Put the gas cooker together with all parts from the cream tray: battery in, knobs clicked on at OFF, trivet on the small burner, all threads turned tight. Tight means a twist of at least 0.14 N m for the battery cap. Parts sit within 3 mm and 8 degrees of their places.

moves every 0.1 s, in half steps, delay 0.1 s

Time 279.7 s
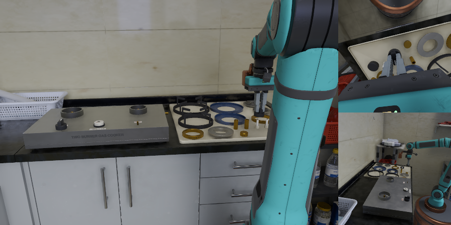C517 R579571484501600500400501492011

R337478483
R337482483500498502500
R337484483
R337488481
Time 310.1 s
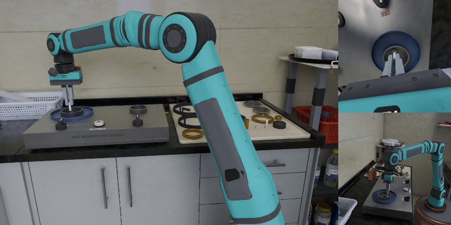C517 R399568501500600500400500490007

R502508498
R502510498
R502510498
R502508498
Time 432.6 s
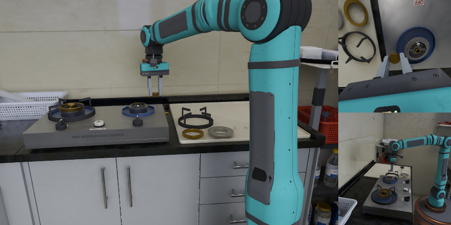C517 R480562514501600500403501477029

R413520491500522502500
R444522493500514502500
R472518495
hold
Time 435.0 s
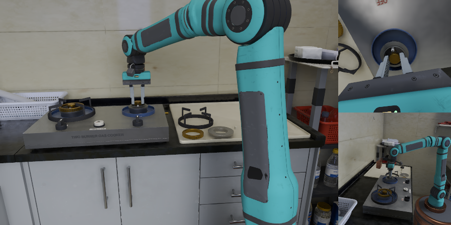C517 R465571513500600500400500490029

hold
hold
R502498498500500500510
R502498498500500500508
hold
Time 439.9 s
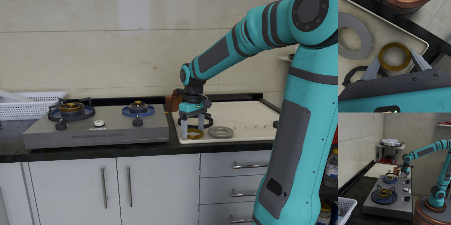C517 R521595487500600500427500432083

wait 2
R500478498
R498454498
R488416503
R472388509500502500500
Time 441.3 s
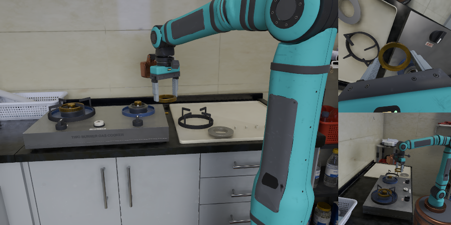C517 R489561502501600500422501437083

R379512556500508500500
R400526547500506500500
R434534532500504502500
R463532518
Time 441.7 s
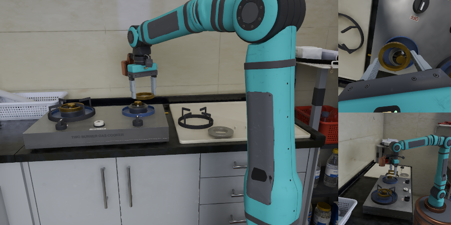C517 R469564511501600500419501441083

R486522507
hold
hold
hold
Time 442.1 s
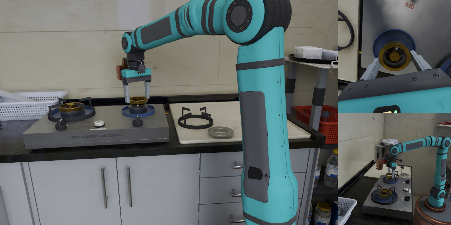C517 R465568513500600500419500442083

R502496498
hold
hold
hold
hold
R504496498
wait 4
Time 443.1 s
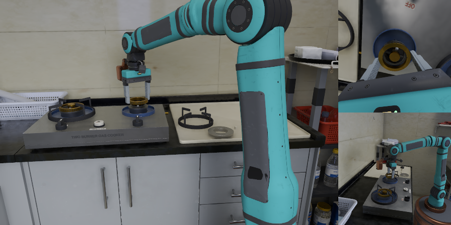C517 R465568513500600500419500442083

R502500498
R502504498
R502508500
R502508500
R502508500
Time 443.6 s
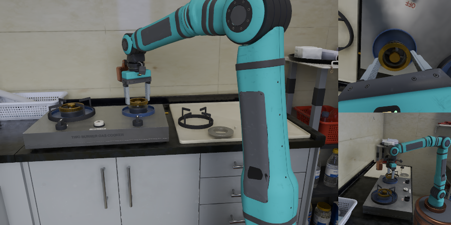C517 R465570513500600500419500442083

R502508498
R502508498
R502506498
hold
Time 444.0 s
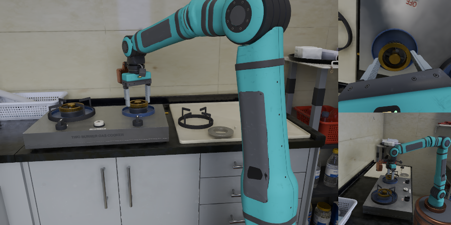C517 R465572513500600500419500442083

R502500498
hold
hold
hold
R502498498500500500510
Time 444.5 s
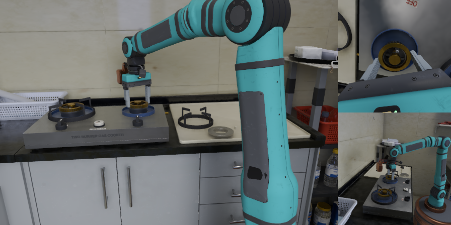C517 R465572513500600500419500442083

R502498498500500500509
hold
hold
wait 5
R506478498
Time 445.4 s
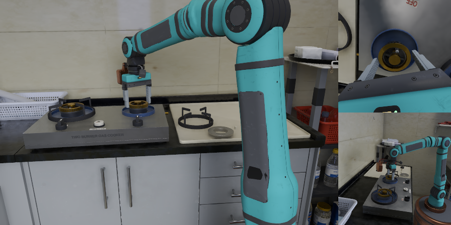C517 R465572513500600500419500442092

R514458497
R546442498500498500500
R584442496500494500500
R622454494500490500500
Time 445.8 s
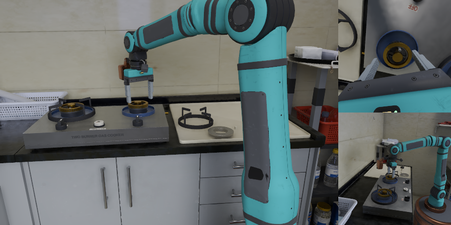C517 R469566513501600500419500441092

R644472490500488500500
R654490490500488500500
R656502492500488500460
R658512492500488500460
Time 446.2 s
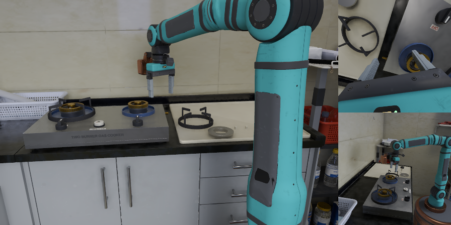C517 R496562511500600500424500435079

R658520492502488500460
R656530492502488498462
R650538492502488498500
R632544493500488498500
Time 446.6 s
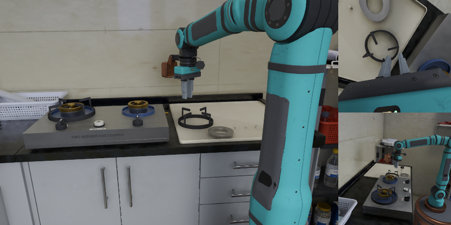C517 R523566510499600500429500430020

R610548494
R576546496500494498500
R546540498
R520526499
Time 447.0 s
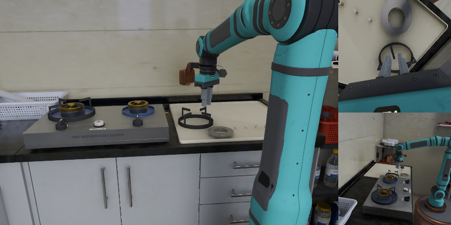C517 R538574510499600500432500427020

hold
hold
hold
hold
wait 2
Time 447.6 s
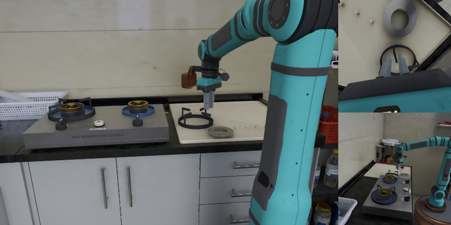C517 R539576510500600500432500427020

R500500498
hold
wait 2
R500508498
R502522498
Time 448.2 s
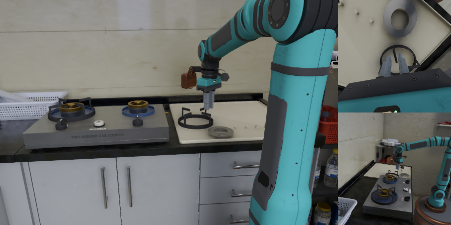C517 R539577510500600500432500427020

R502542498
R502556498
R500560498
R500554500
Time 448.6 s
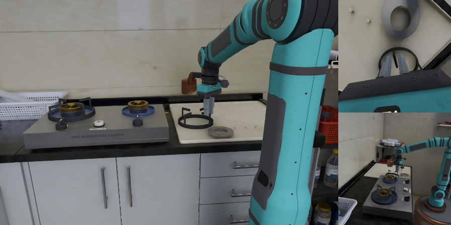C517 R539585510500600500432500427020

R500540498
R500526498
R500512498
R500506498
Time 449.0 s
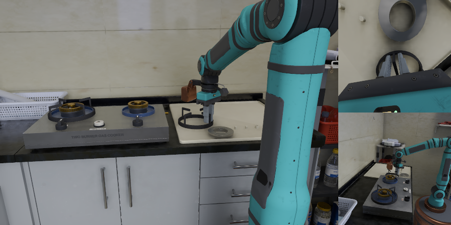C517 R539591510500600500432500427020

hold
R500500498500500500480
hold
hold
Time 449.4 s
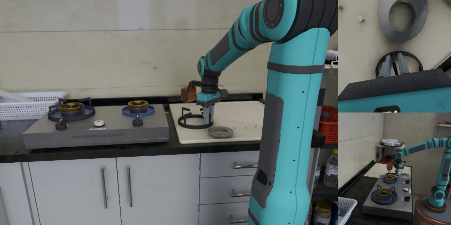C517 R539592510500600500432500427006

hold
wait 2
R500480498
R498460498
R488430497
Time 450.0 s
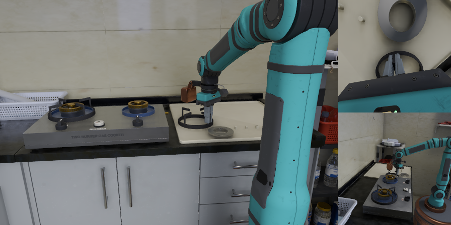C517 R538590510501600499432500427006

R474402495502498502500
R446384493
R419380488502498502500
R393392486502498502500
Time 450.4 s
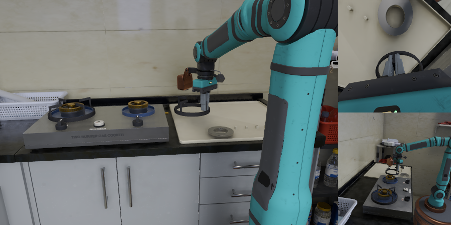C517 R531572509501600500433500426006

R375408483502496502500
R361430481500496502500
R353448480500496502500
R349468480500496502500
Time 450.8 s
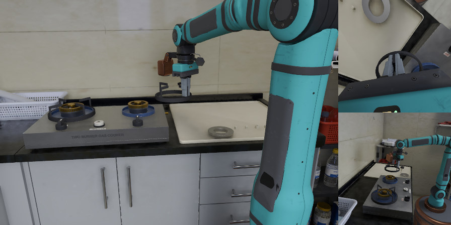C517 R508560506501600500434501425006

R351484480
R363504481500496504500
R383522484
R417540488
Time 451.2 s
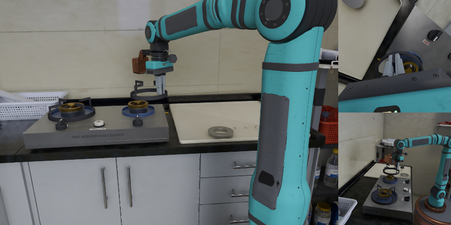C517 R487559503501600500436501423006

R452550493
R478548495
R494538496
R500522498502500502500
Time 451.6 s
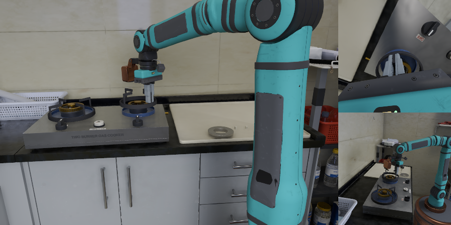C517 R478568502501600499436500423006

hold
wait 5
R502494500
hold
hold
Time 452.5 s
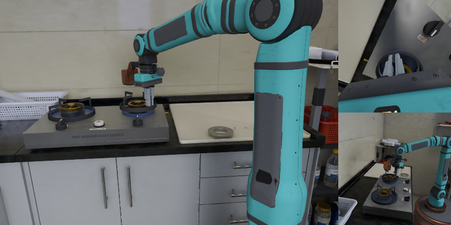C517 R478570502501600500436500423006

R502496498
R502502498
R502506498
R500508500
R500508500
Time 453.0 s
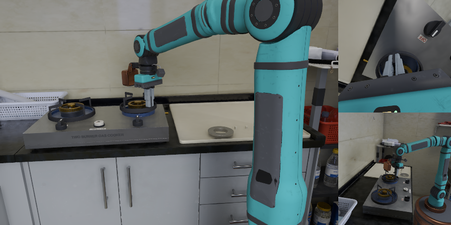C517 R478571502501600500436500423006

R502508498502500502500
R502508498
R502508498
R502510500
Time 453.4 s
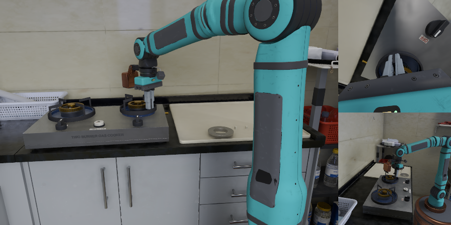C517 R478573502501600500436500423006

R502510500
R502506498
hold
hold
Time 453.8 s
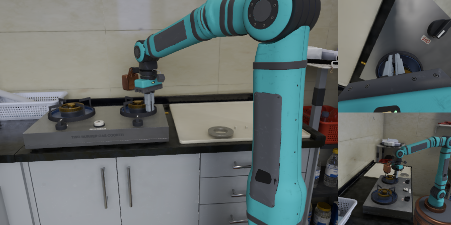C517 R478575502500600500436500423006

hold
R502496500
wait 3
R502498498500500500510
R502498498500500500509
hold
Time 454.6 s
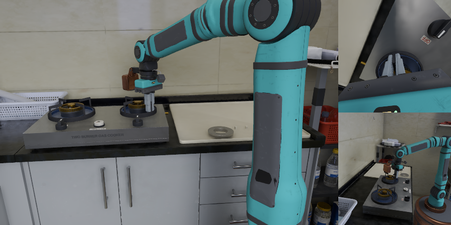C517 R478575502500600500436500423015

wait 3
R502474498
R502450498
R502426498
R510420497
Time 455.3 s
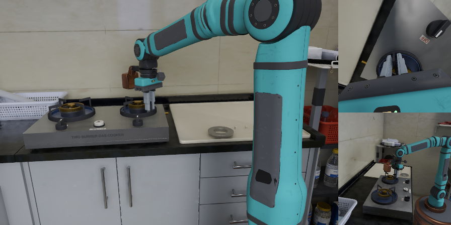C517 R478571502500600500436500423015

R538432492500508500500
R573452484500516500500
R613478476500524500500
R641500471500530500540
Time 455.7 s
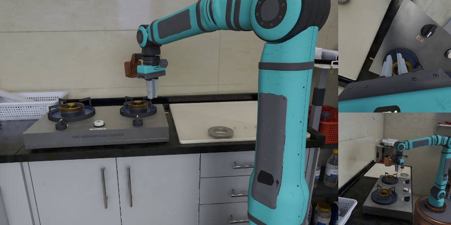C517 R485561501500600500432500427015

R657518468500532500540
R661530468500534500540
R661540468502534500540
R659550468502534498540
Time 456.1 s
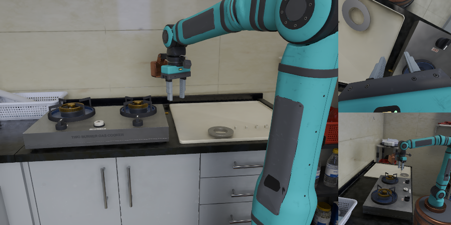C517 R511564496499600500419499441070

R655560468500532498530
R647570470500530498500
R625578475500526498500
R599582479500522498500
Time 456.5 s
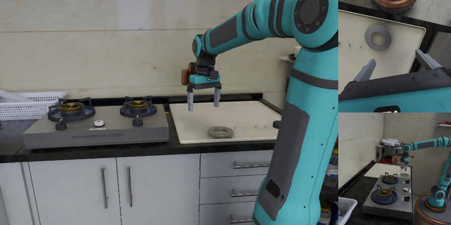C517 R537574491499600500410499457110

R563572487500514498500
R536558492
R516534495502502498500
hold
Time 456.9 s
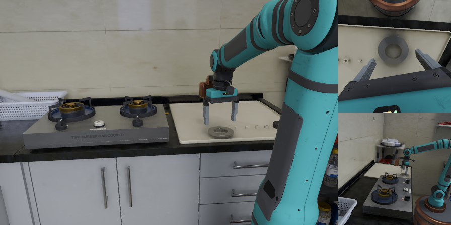C517 R548586489499600500406499465110

R502504498
hold
hold
hold
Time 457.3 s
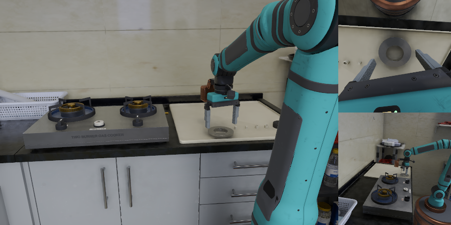C517 R548587489500600501406500465110

hold
hold
R498498498
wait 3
R500512498
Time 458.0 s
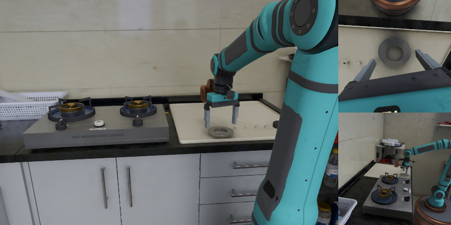C517 R548587489500600501406500465110

R500526500
R500536500
R500536498
R500526498
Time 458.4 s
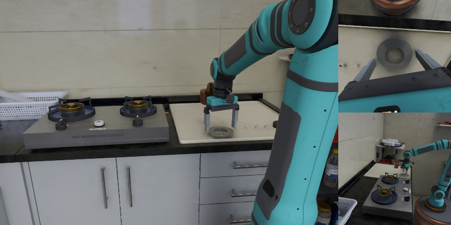C517 R548593489500600500406500465110

R500516498
hold
hold
hold
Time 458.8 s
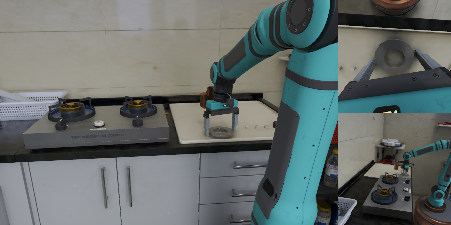C517 R548595489500600500406500465110

R500498498500500500479
hold
hold
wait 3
R498476500
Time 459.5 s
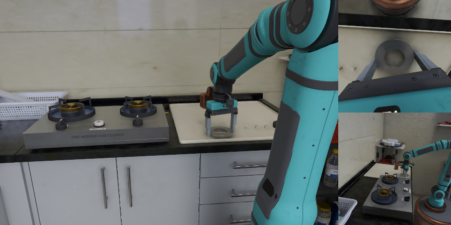C517 R548595489500600500406500465099

R492450500
R470412508
R447386513
R415378522
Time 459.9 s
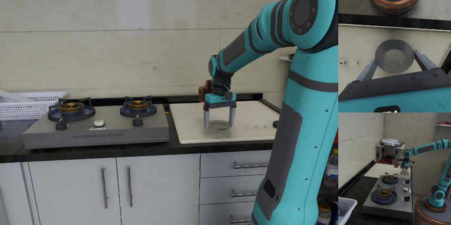C517 R545586489500600501406500465099

R393386530
R372404537
R360418539
R352434542
